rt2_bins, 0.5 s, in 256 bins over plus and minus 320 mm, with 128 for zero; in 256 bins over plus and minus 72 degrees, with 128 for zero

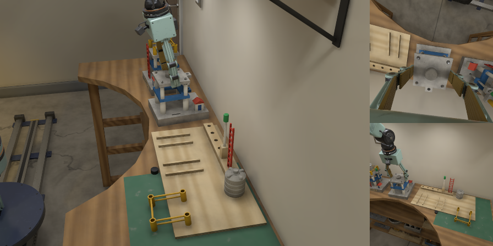R 852 -143 164, 17 2 -98, -12 99 0, 115. Camera 662 -1455 772, 16 84 -53, 98 -19 -1

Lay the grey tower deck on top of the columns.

0 128 128 126 128 128 128 104
